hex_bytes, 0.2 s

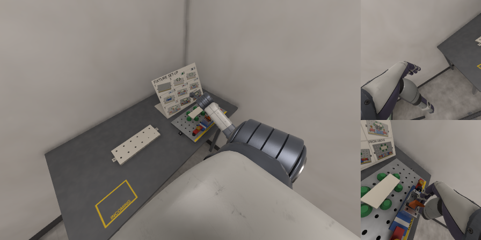R 191 600 553, 2 100 2, 70 -2 71, 6, tips 15 35 125, 24 56 126, 6 56 126, -10 43 55, -22 42 51. L -561 237 -238, 0 100 0, 71 0 -71, 96, tips 15 12 123, 21 -106 124, 4 -106 125, -13 -107 122, -28 -104 102. Base. Head -45 50. Camera 721, 0 77 64, 100 0 0

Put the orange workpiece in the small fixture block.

7FF80383981C8207F0FFF800800800800800800800800800800800800800800800800800800800800800000800800800800800800800800800800800800800800800800800800800800
